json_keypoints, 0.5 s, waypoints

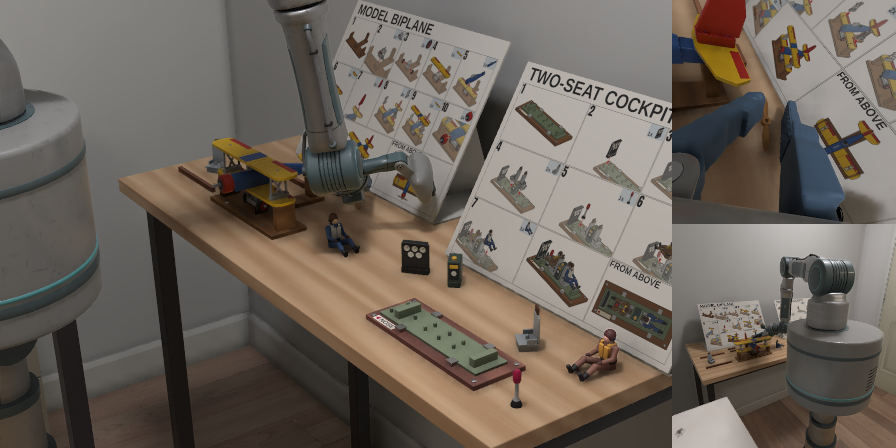R 649 -159 38, 77 46 -44, 58 -79 20, 25. Base. Camera -704 -1334 726, 68 62 -39, 66 -75 -4
{"arm": {"points": [556.4, -214.1, 91.3, 635.9, -141.6, 33.6, 662.1, -177.0, 42.8]}, "base": [0.0, 0.0, 0.000]}

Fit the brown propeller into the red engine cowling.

{"arm": {"points": [558.8, -200.4, 71.7, 641.6, -132.0, 15.5, 661.9, -159.4, 22.7]}, "base": [0.2, 0.0, 0.000]}
